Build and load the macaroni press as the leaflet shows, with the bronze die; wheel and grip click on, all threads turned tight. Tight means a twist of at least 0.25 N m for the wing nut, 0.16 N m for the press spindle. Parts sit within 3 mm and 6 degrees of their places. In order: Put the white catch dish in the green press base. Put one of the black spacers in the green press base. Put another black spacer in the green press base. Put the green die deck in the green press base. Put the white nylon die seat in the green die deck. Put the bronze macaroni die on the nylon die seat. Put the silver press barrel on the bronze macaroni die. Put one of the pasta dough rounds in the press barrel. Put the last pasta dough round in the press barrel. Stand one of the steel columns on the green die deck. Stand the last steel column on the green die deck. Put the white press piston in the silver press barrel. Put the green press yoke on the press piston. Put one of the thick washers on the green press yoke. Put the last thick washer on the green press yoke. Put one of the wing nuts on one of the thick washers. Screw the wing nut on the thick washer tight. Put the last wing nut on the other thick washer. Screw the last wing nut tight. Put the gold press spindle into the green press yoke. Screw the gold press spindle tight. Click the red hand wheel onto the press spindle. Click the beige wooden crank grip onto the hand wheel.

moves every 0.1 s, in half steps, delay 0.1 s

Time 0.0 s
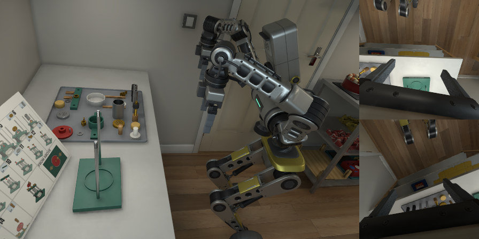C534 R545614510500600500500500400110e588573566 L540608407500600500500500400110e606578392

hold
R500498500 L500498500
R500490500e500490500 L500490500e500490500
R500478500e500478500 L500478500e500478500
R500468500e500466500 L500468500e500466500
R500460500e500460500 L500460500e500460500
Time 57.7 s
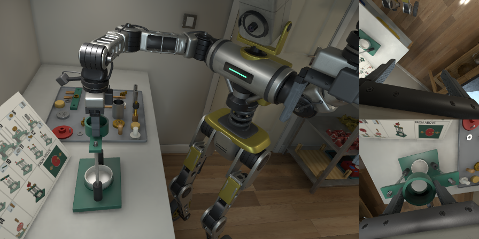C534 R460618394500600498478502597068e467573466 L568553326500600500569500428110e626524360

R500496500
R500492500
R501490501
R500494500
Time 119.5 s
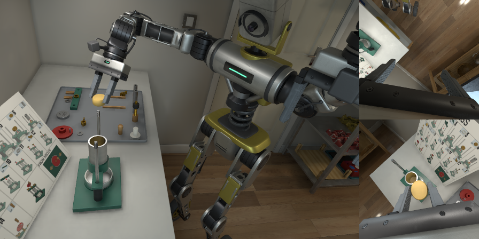C534 R458605408481584449406500535039e465571507 L568553326500600500569500428110e627524360

R505584465
R491582467
R487562463
R489542463
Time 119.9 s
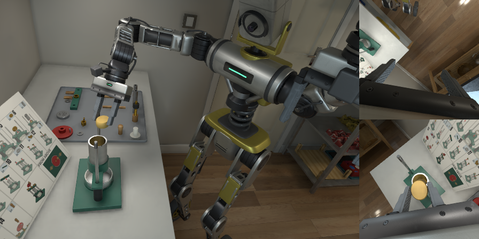C534 R461621397484584448404500529039e463578496 L568553326500600500569500428110e626524360

R491530470
R495516483
hold
hold
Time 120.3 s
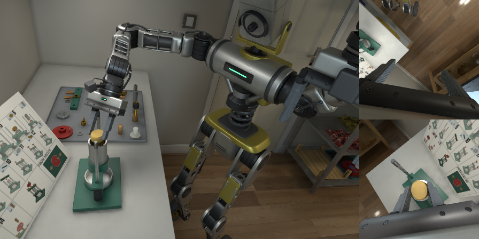C534 R459626392484584448404500530039e463580492 L568553326500600500569500428110e627524360

hold
R500506503
R500512503
R501516501
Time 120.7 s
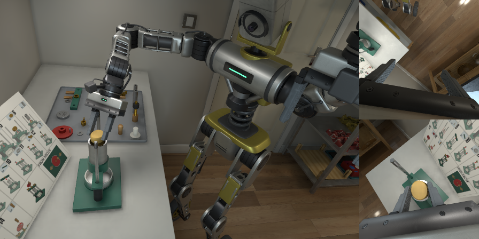C534 R459627392484584448404500530039e463580493 L568553326500600500569500428110e627524360

R500514500499500499500
R500508500
hold
hold
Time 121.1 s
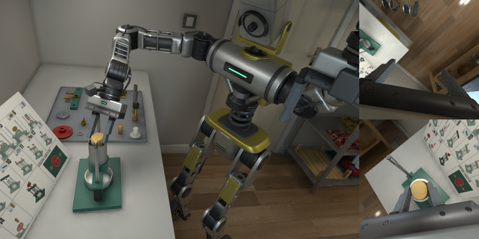C534 R459630392484584448404501530039e463581493 L568553326500600500569500428110e627524360

R500500500500500500515
hold
hold
hold
hold
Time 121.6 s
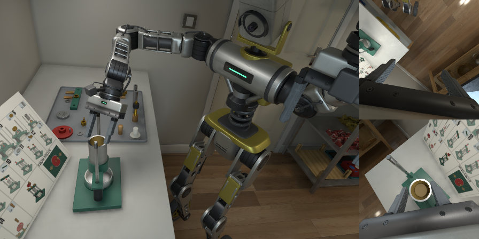C534 R459630392484584448404501530054e463581493 L568553326500600500569500428110e627524360

hold
R500490500
R500472500
R500444506501502501500e499470501
R501416513503504500500e500458508
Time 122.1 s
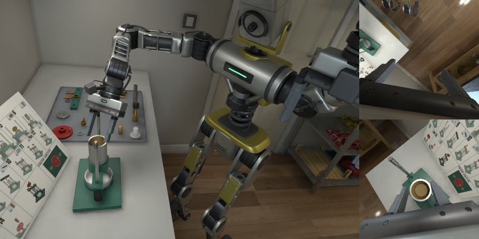C534 R459627392484584448404501530054e463580493 L568553326500600500569500428110e627524360

R503418541504510499500e502458528
R508446584507520496500e506476561
R509482616511530495500e511492584
R510510629511532495500e519496592
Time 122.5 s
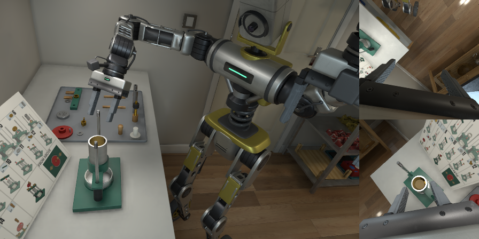C534 R460612402481586452407500537054e463573500 L569553326500600500569500428110e627524360

R511528630511532495482
R513534632511534492500
R513534632511534492500
R513532632511534492500
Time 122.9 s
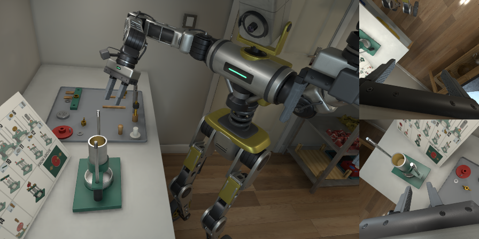C534 R463616429475590464419501558036e469574520 L568553326500600500569500428110e626524360

R514532630510534490500
R516534632510532490500
R516534632510532490500
R516532629509534489500
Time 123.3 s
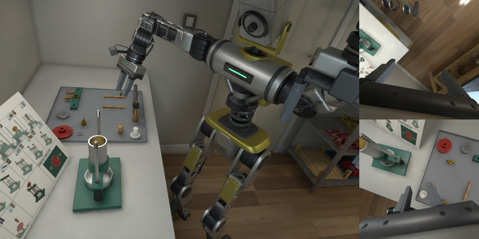C534 R466623457473593477435501576036e483577542 L568553326500600500569500428110e626524360

R516530629507534487500
R516532629507532487500e620506568 Le501500499
R516532629507532487500e623506554
R516530626506532489500e622498541
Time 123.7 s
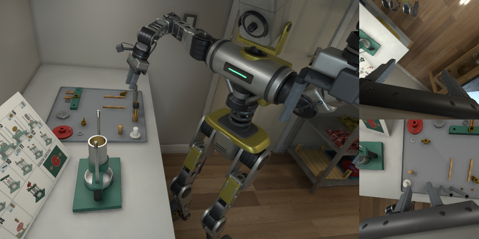C534 R469629485477597488456501590036e507578559 L568553326500600500569500428110e626524360

R515538613506530489500e604494528
R512552585504522493500e572496514
R506558552503514494500e537498504 Le501500499
R502550523
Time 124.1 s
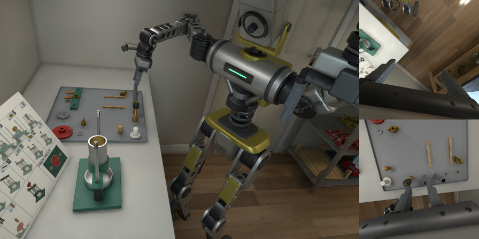C534 R472638508482598495475500597036e529577565 L569553326500600500569500428110e626524360

R500534506
hold
hold
hold
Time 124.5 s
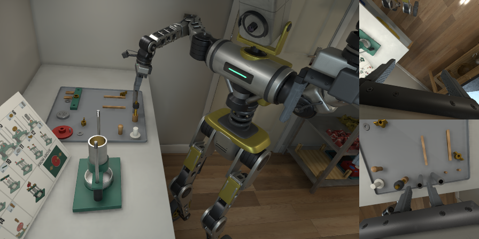C534 R473646511484599496478500598036e529577565 L568553326500600500569500428110e627524359

hold
R497516500
R497532500
R497540500
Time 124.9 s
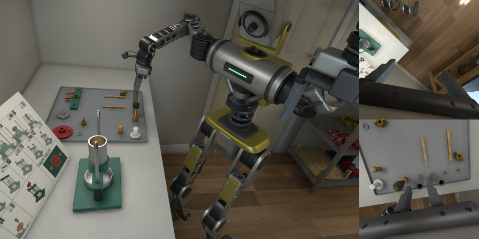C534 R472648511484599496478500597036e529577565 L568553326500600500569500428110e626524359

R500542500e490508498 Le501500499
R500534500499500501500
R500524500
hold
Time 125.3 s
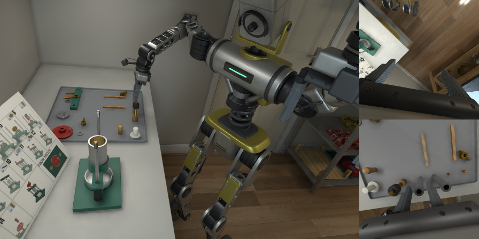C534 R472656511483598496478500598036e526578565 L568553326500600500569500428110e627524359

hold
R500500500
R500500500500500500492
hold
R500500500500500500492
